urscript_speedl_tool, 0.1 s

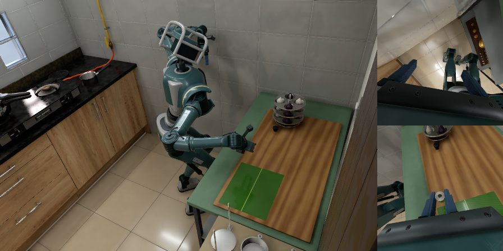R 189 1009 1078, 41 71 57, 81 1 -59, 20. L 4 876 1860, 0 100 0, 28 0 -96, 110. Base. Camera 1143, -7 61 79, 99 12 0

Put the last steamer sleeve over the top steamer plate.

speedl(in_tool([0.219, -0.003, 0.099, -0.13, 0.02, 0.14]), a=5) # right
rq_move(221) # right
speedl(in_tool([0.000, 0.000, 0.000, 0.00, 0.00, 0.00]), a=5) # left
rq_move(0) # left
set_base([0.000, 0.000, 0.00])
